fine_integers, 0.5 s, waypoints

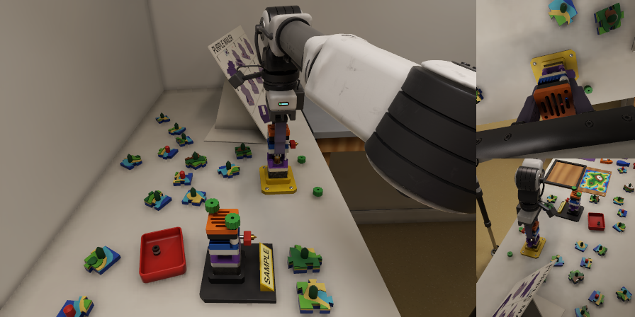R 629 -314 98, 1 -1 -100, -8 -100 1, 41. Base. Camera 740 219 386, -4 -86 -51, -100 8 -5
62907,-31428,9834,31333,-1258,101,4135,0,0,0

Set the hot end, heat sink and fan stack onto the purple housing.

63002,-31466,9024,31328,-1237,119,3178,13,-3,1
